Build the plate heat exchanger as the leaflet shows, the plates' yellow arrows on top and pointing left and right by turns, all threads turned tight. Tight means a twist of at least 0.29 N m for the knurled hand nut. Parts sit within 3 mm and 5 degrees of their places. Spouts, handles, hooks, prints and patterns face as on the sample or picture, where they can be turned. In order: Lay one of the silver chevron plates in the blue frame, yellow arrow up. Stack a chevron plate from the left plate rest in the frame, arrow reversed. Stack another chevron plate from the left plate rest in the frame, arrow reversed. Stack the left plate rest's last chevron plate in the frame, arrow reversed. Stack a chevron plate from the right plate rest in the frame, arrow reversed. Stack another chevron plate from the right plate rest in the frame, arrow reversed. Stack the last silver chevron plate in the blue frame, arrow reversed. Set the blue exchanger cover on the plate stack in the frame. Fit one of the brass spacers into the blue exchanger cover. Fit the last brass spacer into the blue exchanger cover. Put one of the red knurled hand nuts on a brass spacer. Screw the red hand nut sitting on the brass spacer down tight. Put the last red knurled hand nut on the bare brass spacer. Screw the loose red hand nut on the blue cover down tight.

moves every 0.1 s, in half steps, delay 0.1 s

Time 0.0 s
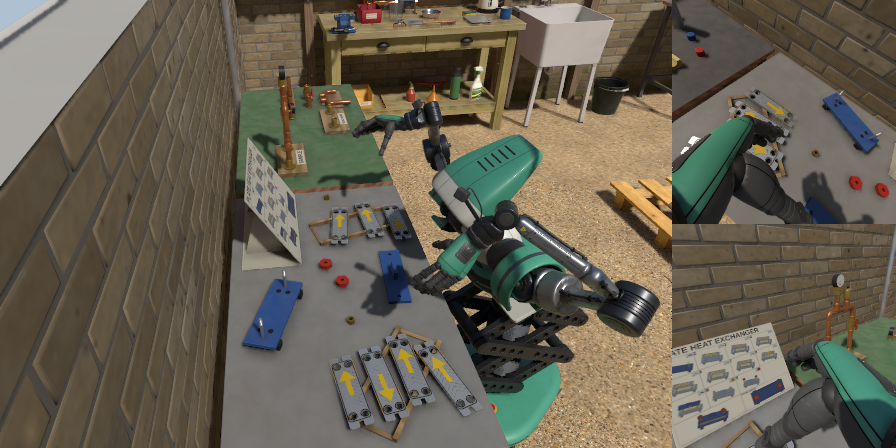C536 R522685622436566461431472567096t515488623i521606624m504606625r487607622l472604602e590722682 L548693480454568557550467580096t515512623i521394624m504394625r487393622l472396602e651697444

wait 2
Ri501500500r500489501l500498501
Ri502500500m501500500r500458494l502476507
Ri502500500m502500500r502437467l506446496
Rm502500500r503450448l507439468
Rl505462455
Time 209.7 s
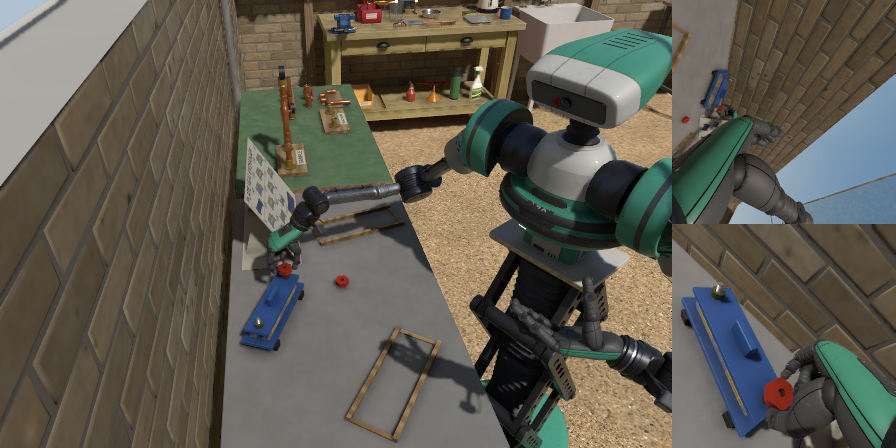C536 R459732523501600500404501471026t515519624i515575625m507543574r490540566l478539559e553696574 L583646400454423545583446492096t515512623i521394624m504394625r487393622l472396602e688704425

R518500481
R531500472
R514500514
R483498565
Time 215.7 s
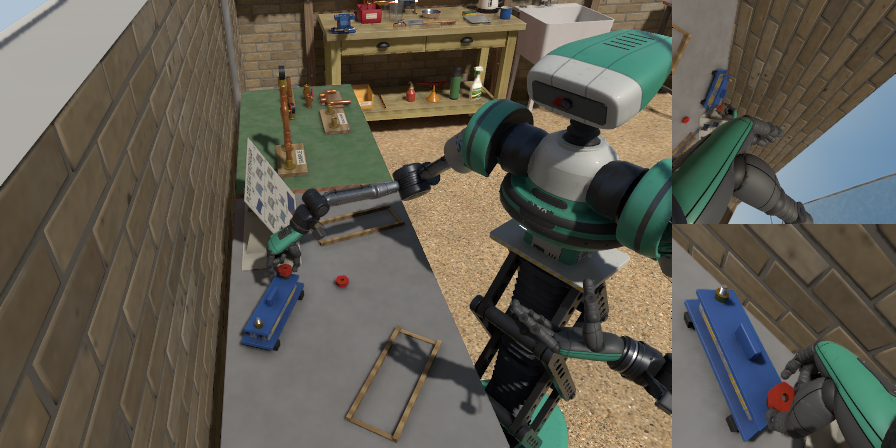C536 R459732522501600500404501471026t515518624i515575625m507543574r490540566l478539559e552694575 L584646399454423545584446492096t515512623i521394624m504394625r487393622l472396602e688704425

Rt499500500
R500500500
R503500495
R518500481
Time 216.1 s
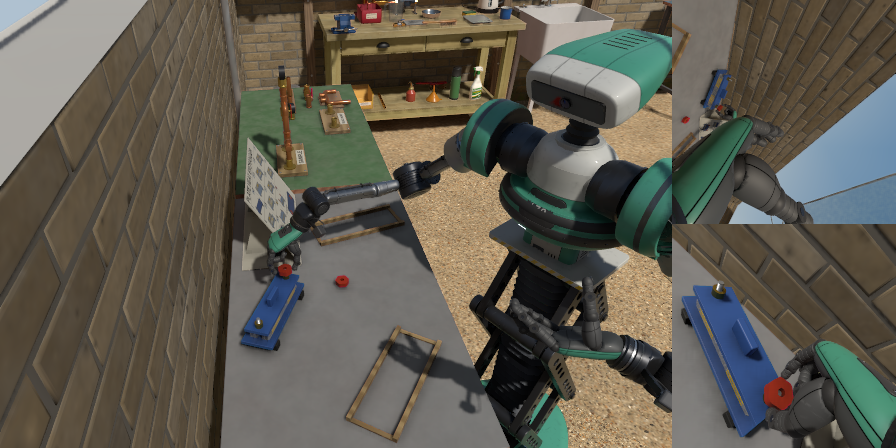C536 R459732523501600500404501471026t515519624i515575625m507543574r490540566l478539559e552694576 L583646400454423545583446492096t515512623i521394624m504394625r487393622l472396602e688704425

R528498475
R512498518
R484500567
R461502560
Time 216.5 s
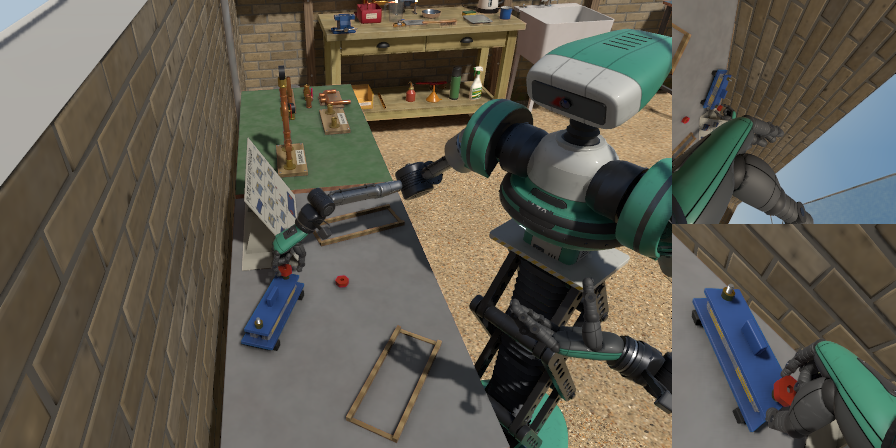C536 R462732523501600500404500471028t515519624i516579626m507543574r490540566l478539559e554695577 L584646399454423545584446492096t515512623i521394624m504394625r487393622l472396602e688704425

R457502517
R481498454
R513498417
R540498434
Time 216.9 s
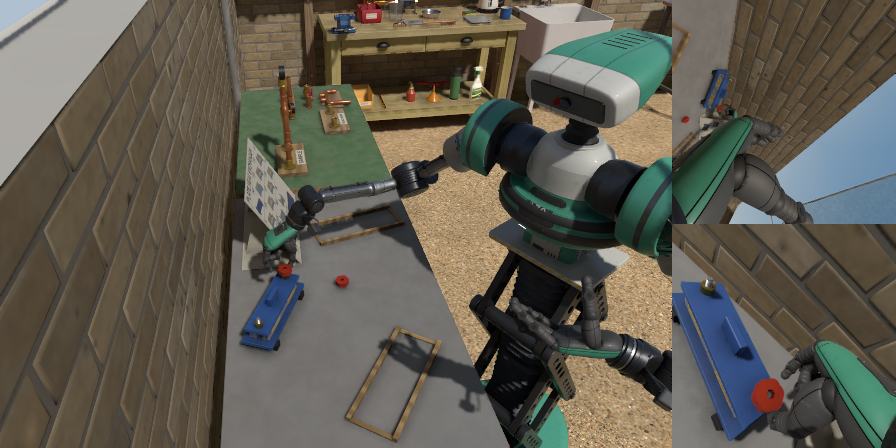C536 R456733524501600500404501472029t508516624i515575625m507543574r490540566l478539559e551693575 L583646400454424545583445492096t515512623i521394624m504394625r487393622l472396602e688704425

R546498481t511505501
R519500546
R489500581t501501500
R478502543
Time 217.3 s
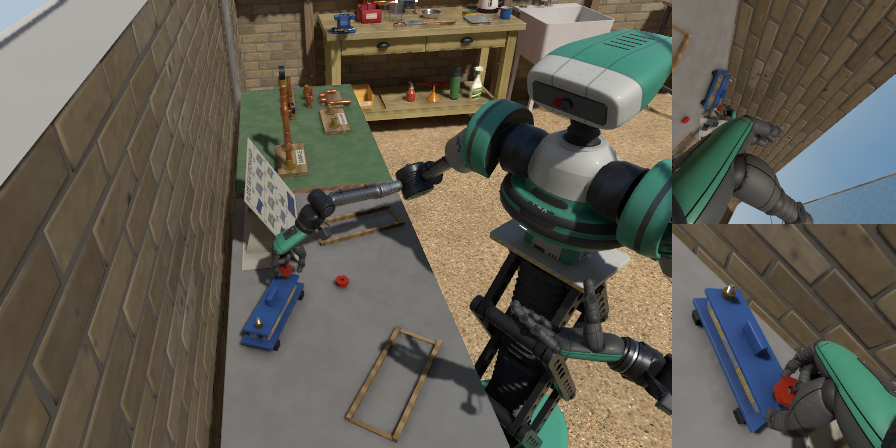C536 R462732522500600500404500471028t516518625i516579626m507543574r490540566l478539559e554694577 L584646399454423545584446492096t515512623i521394624m504394625r487393622l472396602e688704425

R486502489
R494500467
R498498481
hold
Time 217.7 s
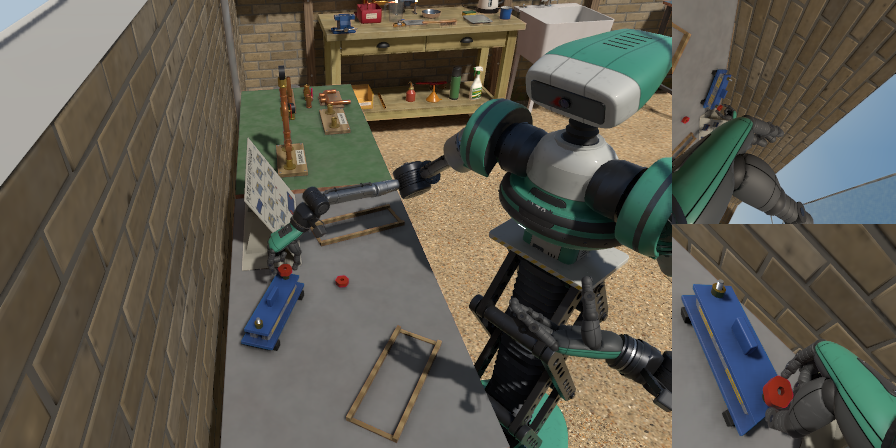C536 R459733523501600500404501471026t516519625i515575625m507543574r490540566l478539559e552694576 L583646400454423545583445492096t515512623i521394624m504394625r487393622l472396602e688704425

hold
hold
hold
R498498501
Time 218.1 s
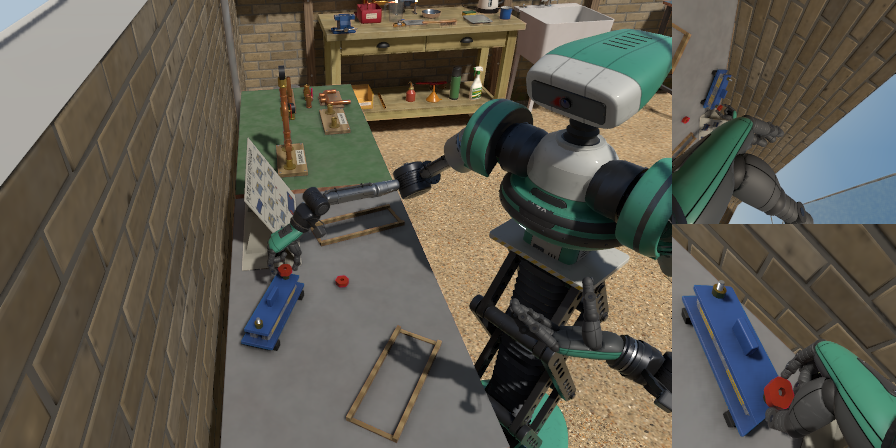C536 R459733523501600500404501471026t516519625i515575625m507543574r490540566l478539559e552694576 L583646400454423545583446492096t515512623i521394624m504394625r487393622l472396602e688704425

R498498501
hold
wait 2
R500502500t500498500i500502500
R500502497500494500500
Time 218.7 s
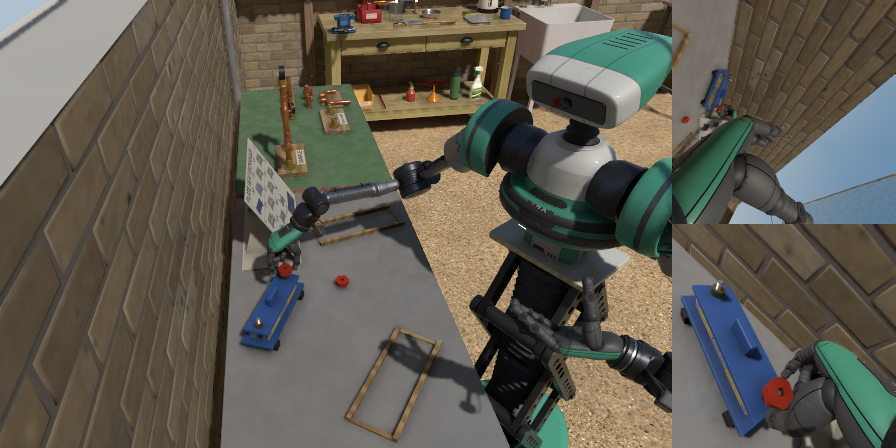C536 R459733523501600500404501471026t516519625i515575625m507543574r490540566l478539559e552694576 L583646400454423545583446492096t515512623i521394624m504394625r487393622l472396602e688704425

R502502496500458500500
R502500499500418500500
R501500502500398500500
R500498503500394500500
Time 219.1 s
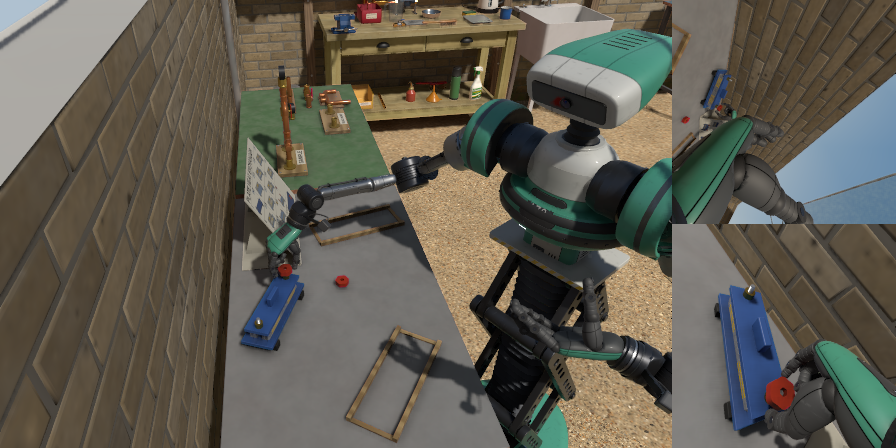C536 R459733523501600501421501438028t515517625i515577625m507543574r490540566l478539559e550690579 L583646400454423545584446492096t515512623i521394624m504394625r487393622l472396602e688704425

R498498501499394498500
R499498498497400500500
R502496496497436500500
R502498499498474501500
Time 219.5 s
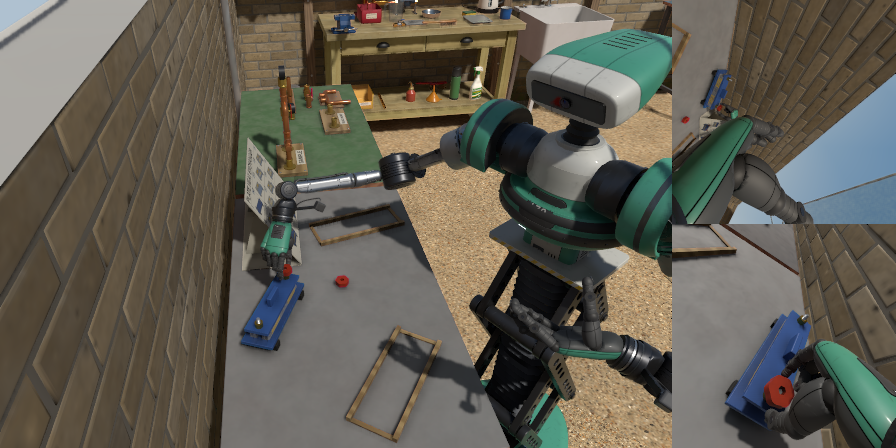C536 R459733523501600500481500402028t515517625i515577625m507543574r490540566l478539559e540684572 L583646400454423545583445492096t515512623i521394624m504394625r487393622l472396602e688704425

hold
hold
R503498500t500503500i500497500
R503498497t500506500i500495500
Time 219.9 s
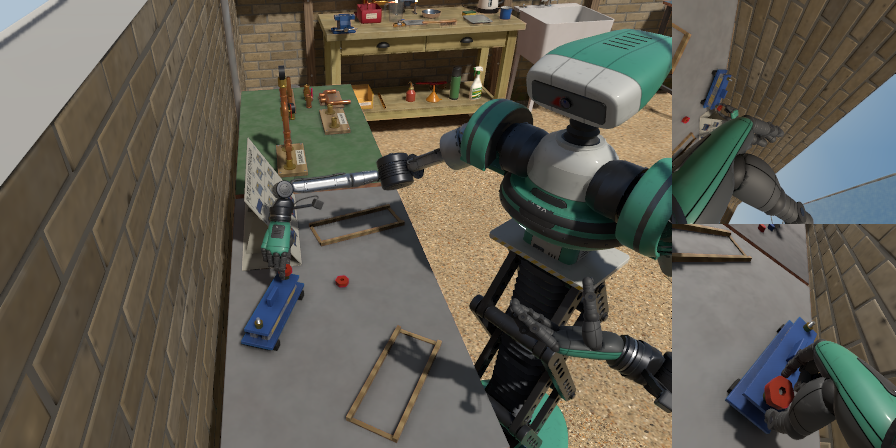C536 R459733523500600500486500401028t515517625i515577625m507543574r490540566l478539559e538682570 L584646400454423545584446492096t515512623i521394624m504394625r487393622l472396602e688704425

Ri500495500
Rt500505500i500495500
Rt499500500i500495500
Ri500497500
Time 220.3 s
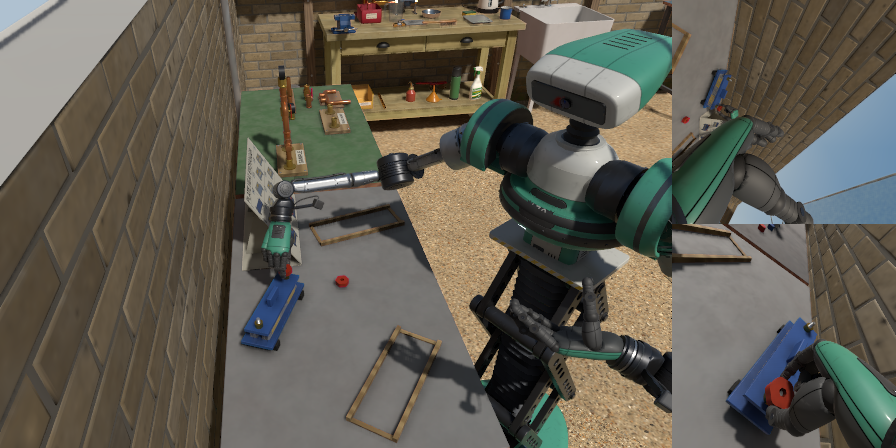C536 R460733523501600500486500401022t515521625i515572626m507543574r490540566l478539559e539683571 L583646400454423545583446492096t515512623i521394624m504394625r487393622l472396602e688704425

Rt501518496i502484496m500500498r500500499l500501499
R500500500500502500500t503535488i505468488m500500497r500500497l501500497
R500500500500518500500t505546479i507458479m500500497l501501497
R500498500500538500500m500500497r500500497
R500498500500548500500m500500497r500500497l501500498
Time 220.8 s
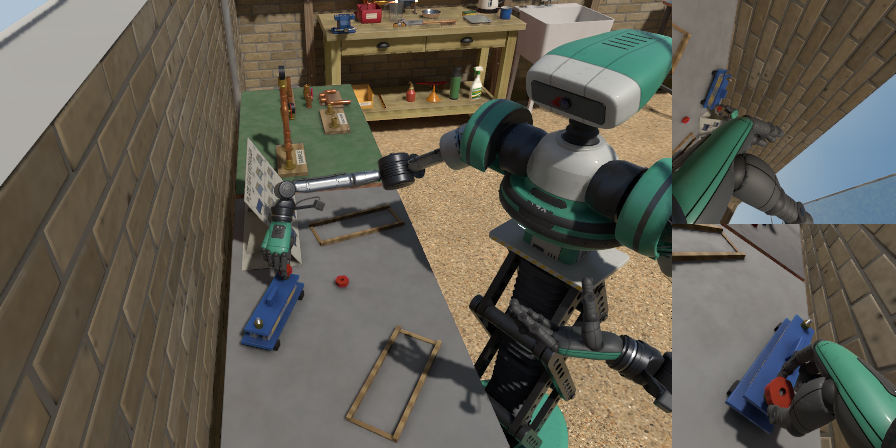C536 R460733523501600500477500403017t514524624i519569625m507543571r490540563l479540557e540683572 L583646400454423545583445492096t515512623i521394624m504394625r487393622l472396602e688704425

R497498500500550500500t508544480m500500497l500500498
R494498499500550500500t510543480i505458479m500500497r500500497l500500498
R493498501500550500500t512544480m500500497l500500498
R493498501500550503500t512544479i505459479m500500497r500501497l500501498e521512514
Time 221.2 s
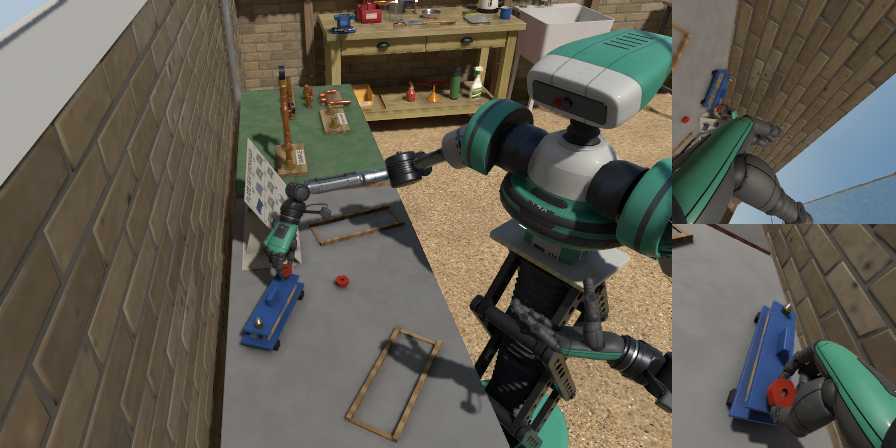C536 R460733522502600500446501416017t511524624i517569625m507543567r490540560l479540554e545685578 L584646400454423545584446492096t515512623i521394624m504394625r487393622l472396602e688704425

R494498502500550503500
R494498502501550502500m500501497r500501498l500501498
R494498502500548500500
R494498502500538500500
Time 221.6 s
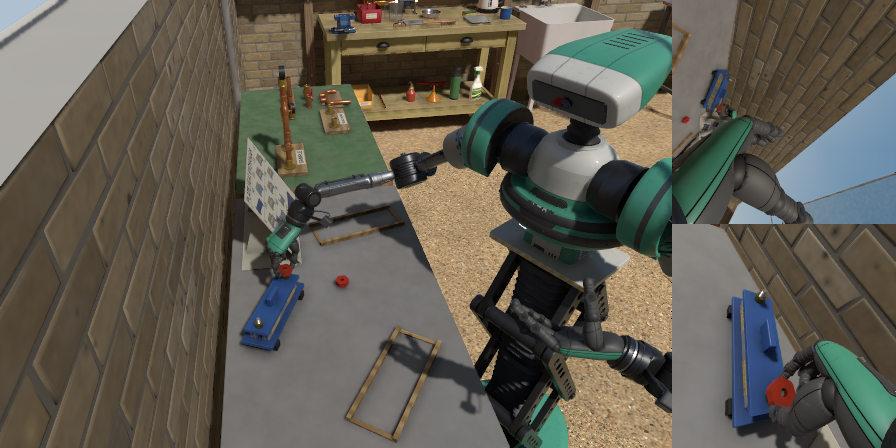C536 R460733522501600500421501439018t513524624i517569625m507544564r490541557l478541552e549688580 L584646400454423545584446492096t515512623i521394624m504394625r487393622l472396602e688703425

R494496502500526503500t511544479m500501499r500501499l500501499
R495496504501520502500
R495498504500518500500
R495498504500518500500r499502499
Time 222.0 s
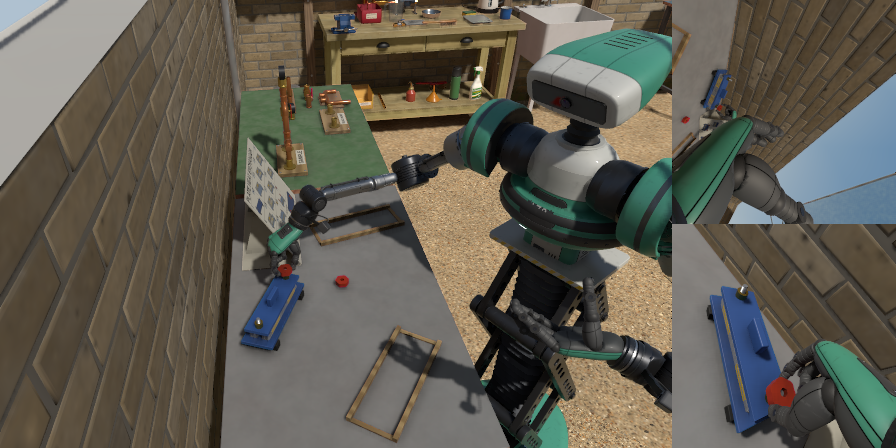C536 R460733522501600500412501453018t514524624i517569625m507545563r490542556l478542551e551689580 L584646400454423545584446492096t515512623i521394624m504394625r487393622l472396602e688703425

R497496503501518502500
R497498503501518502500
R497498503500518500500
R497496503500520500500
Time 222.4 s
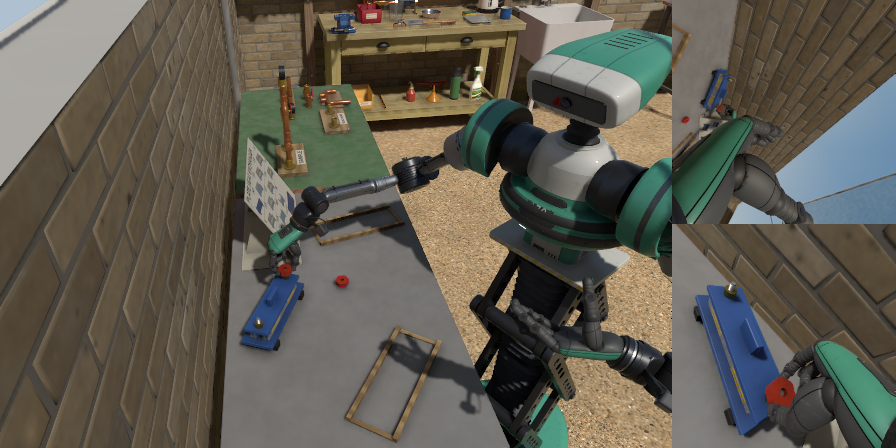C536 R460733522501600500407501464018t515524624i517569625m507545563r490543556l478542551e551691579 L583646400454423545584446492096t515512623i521394624m504394625r487393622l472396602e688703425

R497496503500520500500
R497498503501518502500
R497496503501518502500
R497496503500518500500
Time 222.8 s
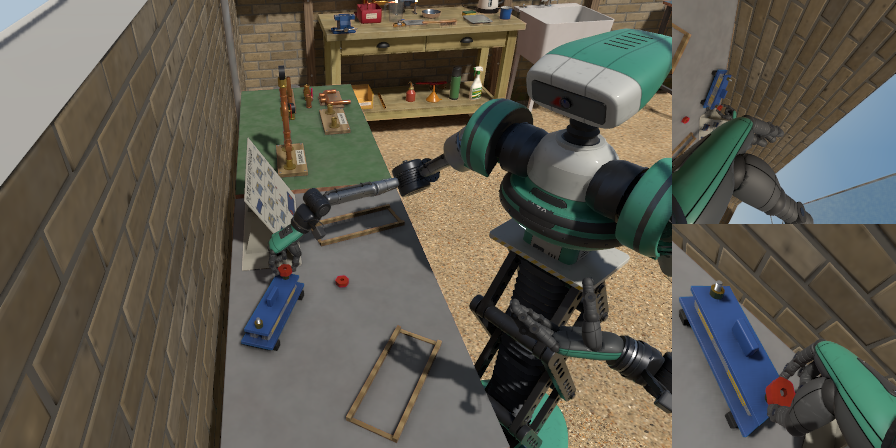C536 R460733522501600500403501474018t515524624i517569625m507545563r490543556l478542551e552692577 L583646400454423545583446492096t515512623i521394624m504394625r487393622l472396602e688703425

R497498503500518500500
R497496503500518500500t510544479
R497496503501518502500
R497498503501518502500
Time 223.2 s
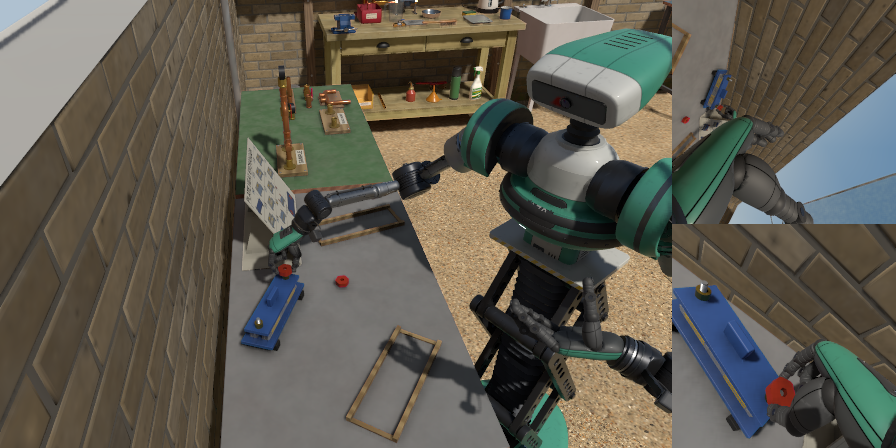C536 R459733523501600500401501487018t516524624i517569625m507545563r490543556l478542551e552693575 L583646400454423545583446492096t515512623i521394624m504394625r487393622l472396602e688703425

R497496503500518500500
R500500500500498500500
hold
hold
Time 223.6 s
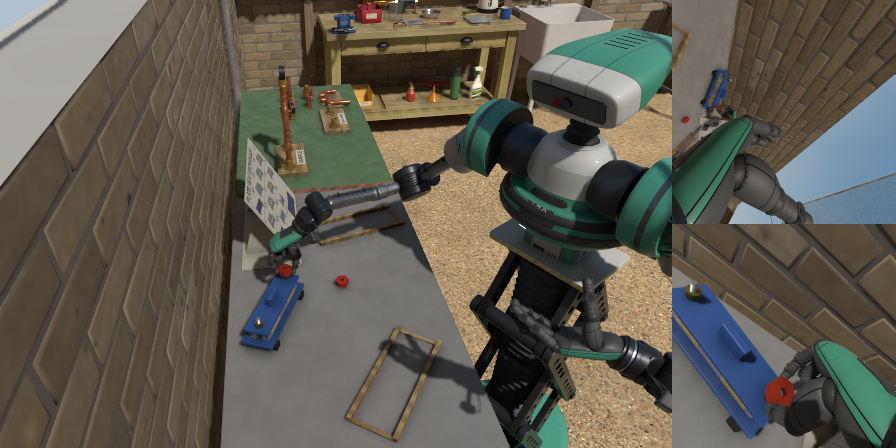C536 R459733523501600500400501493018t518524624i516569625m507545563r490543556l478542551e552694574 L583646400454423545583446492096t515512623i521394624m504394625r487393622l472396602e688703425

hold
hold
R500498500500512500500t504543480
R500498500500522500500
